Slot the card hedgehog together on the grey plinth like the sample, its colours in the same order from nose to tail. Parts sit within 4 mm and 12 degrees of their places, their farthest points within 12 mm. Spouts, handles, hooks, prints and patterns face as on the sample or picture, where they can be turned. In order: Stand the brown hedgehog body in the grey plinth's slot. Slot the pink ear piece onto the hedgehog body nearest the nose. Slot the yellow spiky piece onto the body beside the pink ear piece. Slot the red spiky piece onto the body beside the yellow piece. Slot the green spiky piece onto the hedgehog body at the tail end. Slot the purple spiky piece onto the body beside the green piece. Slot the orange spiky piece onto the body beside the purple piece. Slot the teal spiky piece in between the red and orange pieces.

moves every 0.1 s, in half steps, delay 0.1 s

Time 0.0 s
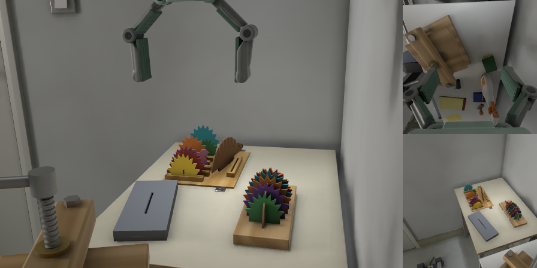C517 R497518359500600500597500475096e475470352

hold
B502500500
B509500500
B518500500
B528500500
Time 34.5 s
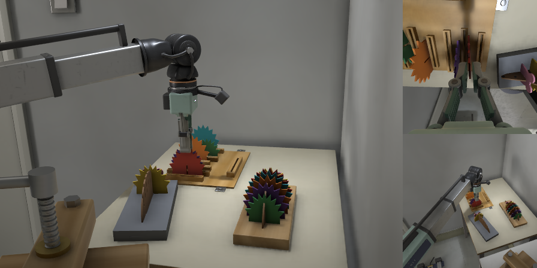C517 R488579492500600500482500402008e466524481

hold
hold
hold
hold
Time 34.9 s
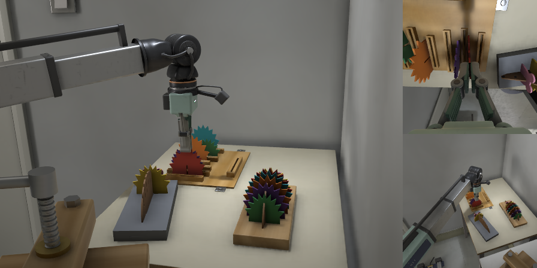C517 R488579492500600500482500402002e466524481

hold
R500494500
R500484500
R500456500
R498426496
R491400482500498500500
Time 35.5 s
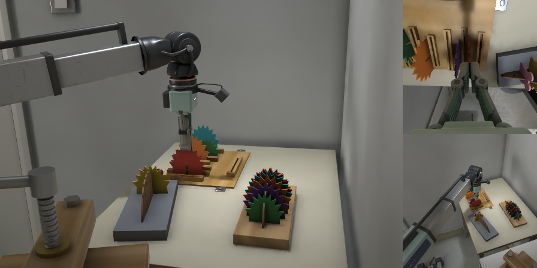C517 R488577492500600500482500402002e466522481

R479388459500496500500
R464400428500492500500
R451422400500488500500
R442454379500486500500
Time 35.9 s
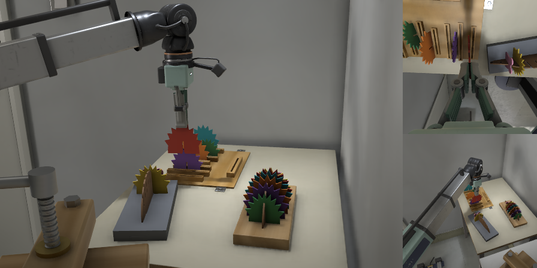C517 R486560487500600500484500401002e464508476

R437476371499486502500
R437492371499486502500
R440500381499486502500
R454508404
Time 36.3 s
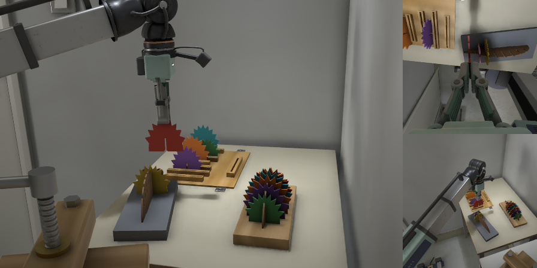C517 R477555468500600501491501400002e454504459

R466516432498492499500
R481518461
R491516482
hold
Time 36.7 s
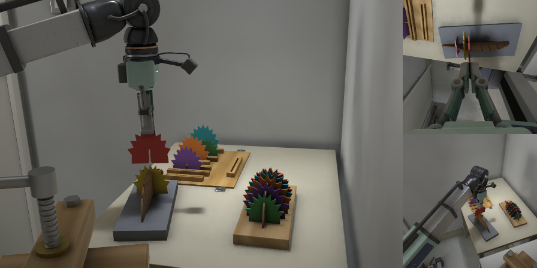C517 R471556455500600500496500400002e448506447

hold
hold
hold
R500504500
R499508497499500502500
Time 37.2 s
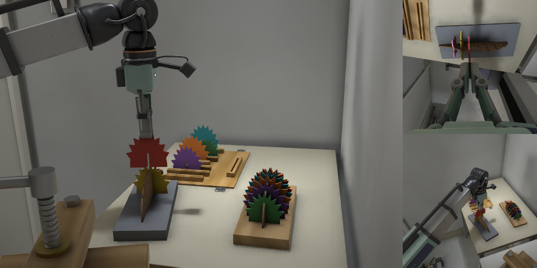C517 R470557454500600500497500400002e447507447

R499520497
R499532497
R500548500
R500556500
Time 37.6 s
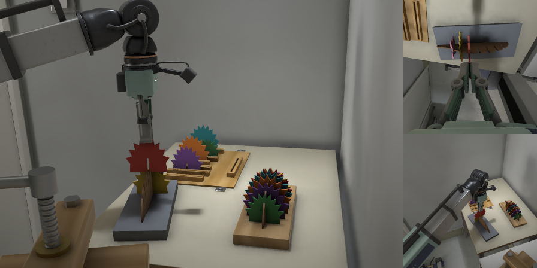C517 R470561454500600499497499400002e447509447

R500564500
R500564500
R500556500
R500546500
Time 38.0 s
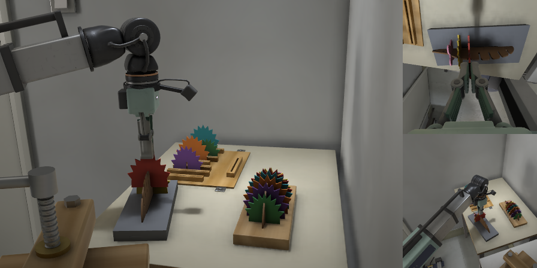C517 R470570454500600499497499400002e447516446

R500538500
R500532500
R500526500
R500520500
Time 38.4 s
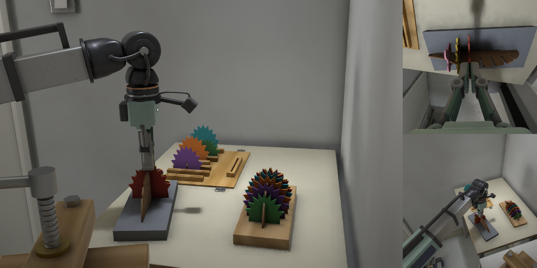C517 R470575454500600499497499400002e447521446

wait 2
R500514500
R500506500
R500500500
R500496500
hold
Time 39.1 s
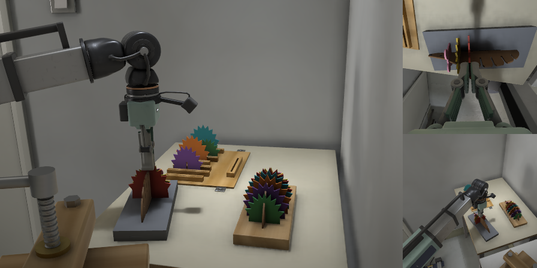C517 R470575454500600500497500400002e447521446

hold
hold
hold
hold
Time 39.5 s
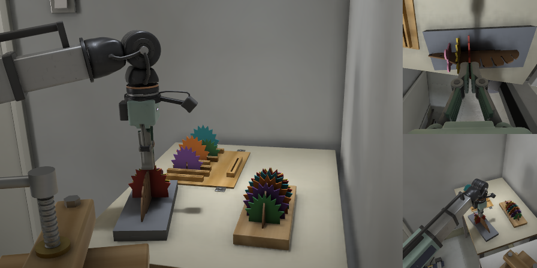C517 R470574454500600499497499400002e447521446

hold
R502504501500500500510
R500504500500500500503
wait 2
R500500500
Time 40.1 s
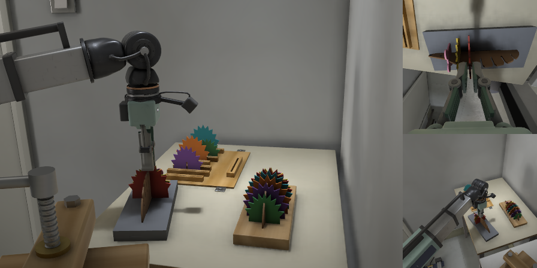C517 R470575454500600499497499400008e447521446

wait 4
R500494500
R500488500
R502474504
R507466514
R519470537
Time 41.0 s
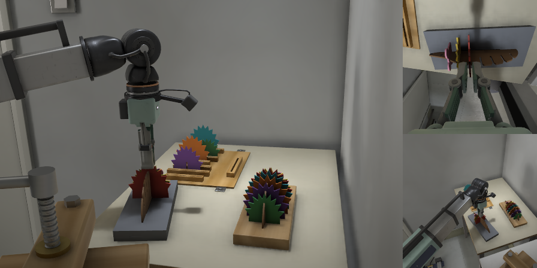C517 R470573454500600499497499400008e447520446

R532478560500502500512
R546488586
R556494607
R561498621500502500500
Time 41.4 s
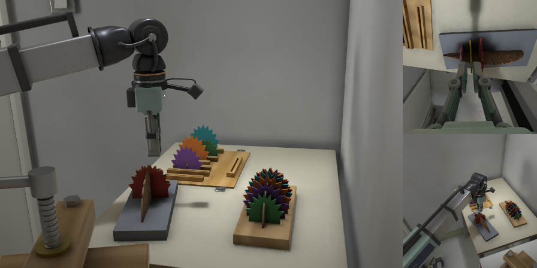C517 R474569461500600499496499400016e451516453

R565500626
R566500628503504499500
R566502628
R566502628
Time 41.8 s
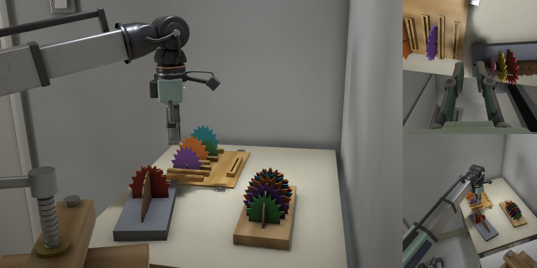C517 R484568480500600499495499400020e462516471

R566502628500502500500
R566500628500504500500
R564500627
R561502621
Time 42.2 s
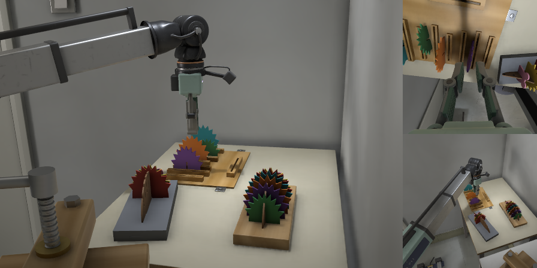C517 R494569501499600500493499400020e472515489

R556506610503502499500
R544516585
R530526559
R517526533
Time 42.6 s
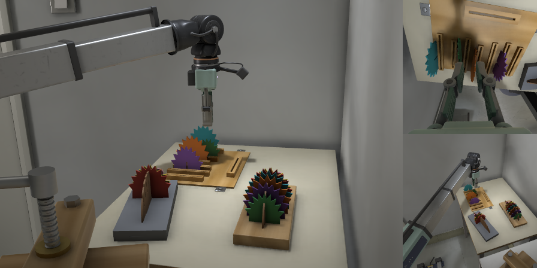C517 R503570519499600500492500400020e482516506

R509522516
hold
hold
R500502500
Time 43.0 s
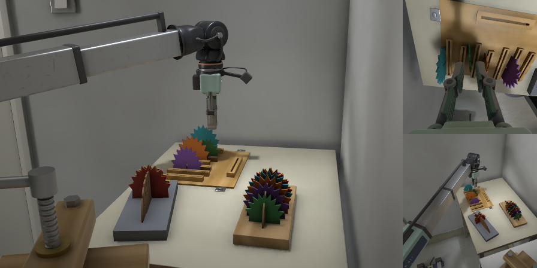C517 R505573523500600501492501400020e484519509

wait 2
R500504500
R500510500
R500526500
R500540500
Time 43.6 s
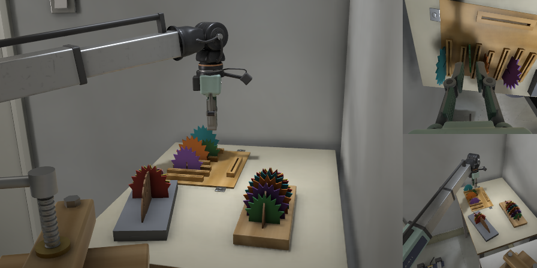C517 R505574523500600501492501400020e484520509

R500552500
R500554500
R498544499
R500530500
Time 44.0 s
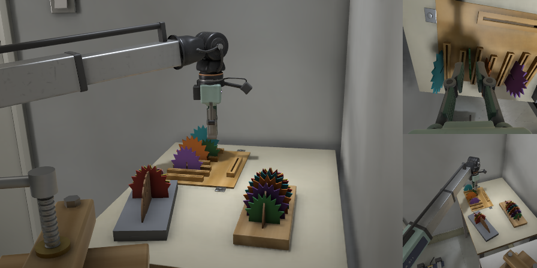C517 R505581523500600501492501400020e484526509

R500516500
hold
hold
R500502500500500500480
